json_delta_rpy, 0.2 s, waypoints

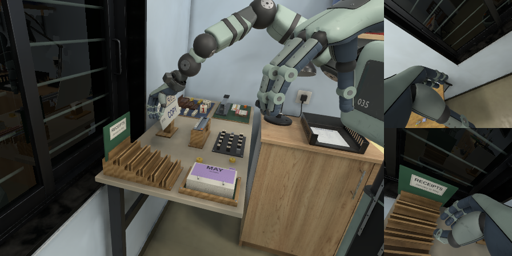R 643 -283 1020, 14 27 -95, 66 -74 -11, 18, tips 13 24 104, 18 55 105, 3 54 105, -11 55 102. L 493 242 1245, 0 0 -100, -100 0 0, 81, tips 13 10 103, 18 -89 104, 3 -89 105, -11 -90 102. Base. Camera 661 472 1315, -17 -90 -40, -99 15 8

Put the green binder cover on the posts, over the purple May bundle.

{"right": {"position": {"x": 59.3, "y": -9.2, "z": 10.0}, "rotation": {"roll": -12.9, "pitch": -2.8, "yaw": 11.6}, "thumb": {"thumb_x": 0.1, "thumb_y": -0.3, "thumb_z": 0.0}, "middle": {"middle_x": 0.0, "middle_y": 0.1, "middle_z": 0.0}, "ring": {"ring_x": 0.0, "ring_y": 0.7, "ring_z": 0.0}}, "left": {"position": {"x": -0.2, "y": -0.4, "z": 0.1}}}
